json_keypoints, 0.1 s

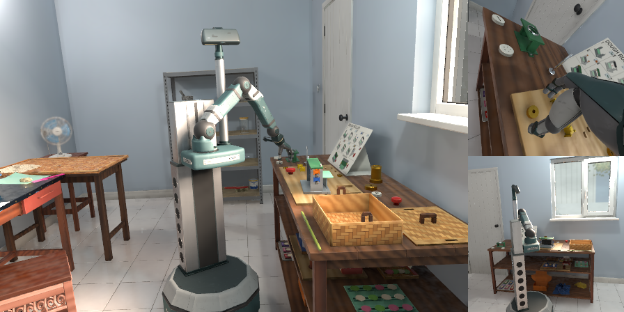R -36 590 68, 0 0 -100, -13 99 0, 71, tips 15 4 124, 24 90 125, 7 90 125. Base. Camera 1685 -710 543, -86 47 -20, 48 87 -5
{"arm": {"points": [-35.2, 590.1, 187.6, -29.8, 544.8, 67.6, -41.6, 635.4, 67.6], "thumb": [15.1, 3.7, 124.2], "index": [23.8, 90.1, 125.2], "middle": [6.6, 90.0, 125.1]}, "base": [0.0, 0.0, 0.000]}

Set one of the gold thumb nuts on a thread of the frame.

{"arm": {"points": [-35.2, 590.3, 181.4, -31.4, 557.2, 61.4, -40.0, 623.4, 61.4], "thumb": [15.0, 16.2, 124.2], "index": [23.9, 77.7, 125.2], "middle": [6.6, 78.4, 125.1]}}
